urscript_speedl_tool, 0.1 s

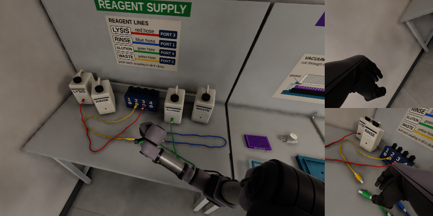R -106 727 435, -17 99 2, -31 -7 95, 23, tips 15 28 125, 22 66 126, 5 66 125, -11 40 66, -27 38 59. L -465 589 -240, -17 97 -20, 88 6 -47, 23, tips 15 -28 125, 22 -66 125, 5 -66 126, -11 -40 66, -27 -38 59. Base. Head -60 48. Camera 1639, 0 74 67, 100 0 0

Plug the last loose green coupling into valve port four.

speedl(in_tool([0.035, -0.002, 0.077, 0.01, 0.00, -0.04]), a=5) # right
rq_move(195) # right
set_thumb([0.000, 0.000, 0.000]) # right
set_index([0.000, 0.000, 0.000]) # right
set_middle([0.000, 0.000, 0.000]) # right
set_ring([0.000, 0.000, 0.000]) # right
set_little([0.000, 0.000, 0.000]) # right
speedl(in_tool([0.000, 0.000, 0.000, 0.00, 0.00, 0.00]), a=5) # left
rq_move(192) # left
set_thumb([0.000, 0.000, 0.000]) # left
set_index([0.000, 0.000, 0.000]) # left
set_middle([0.000, 0.000, 0.000]) # left
set_ring([0.000, 0.000, 0.000]) # left
set_little([0.000, 0.000, 0.000]) # left
set_base([0.000, 0.000, 0.00])
set_head([0.00, 0.00])
